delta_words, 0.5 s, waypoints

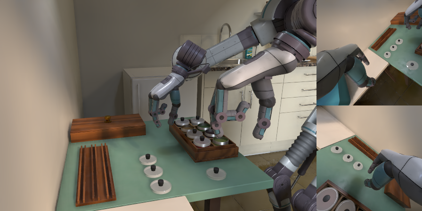R 19 303 854, 1 100 0, -92 1 -39, 13, tips 21 35 153, 23 81 155, 9 54 93. L 162 193 492, 0 100 0, 99 0 -10, 36, tips 21 -19 153, 21 -97 155, 9 -55 92. Base. Camera 1196, 0 28 96, 100 1 0

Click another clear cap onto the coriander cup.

R left 59 down 34 near 75 cw 8 tipleft 1 close 1t500500501i500500500m500500500 L right 0 tipaway 0 close 1t500500500i500500500m500500500 B500500500
